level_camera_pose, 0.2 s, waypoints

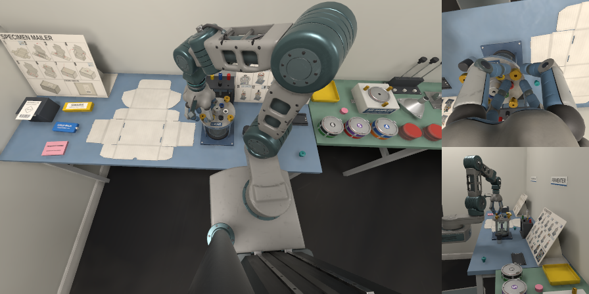R -74 553 385, 1 100 0, -59 1 80, 32, tips 0 -26 157, 26 0 157, 0 26 157, -26 0 157. Base. Camera 758, 0 92 40, 100 0 0
R481638346501600500441501580032t500500500i500500500m500500500r500500500 B500500500

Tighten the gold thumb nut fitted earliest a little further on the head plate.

R481639346501600500441501581032i499500499
